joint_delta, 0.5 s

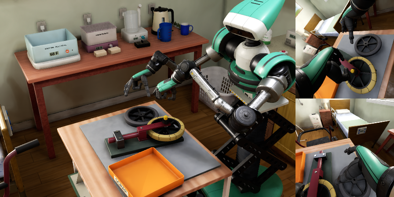R joints 50 25 -28 106 25 -83 74, 622 -105 200, 26 52 -82, 89 -46 -1, 96, tips 15 -12 123, 24 104 125, 6 106 125, -10 40 66, -22 39 61. L joints 72 29 -52 109 51 -89 33, 522 23 212, 0 0 -100, -88 48 0, 15, tips 18 -26 106, 17 -68 107, 7 -43 74, -10 -40 66, -22 -39 60. Torso joints 220. Base. Camera 1032 1345 1053, -26 -82 -50, -95 32 -2

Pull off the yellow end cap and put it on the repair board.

R500500500500500500500460t500524501i500475501m500476500r500500500l500501498 L430542483517462566488499t500500500i500500500m500500500r500500501l500500500 B500500500
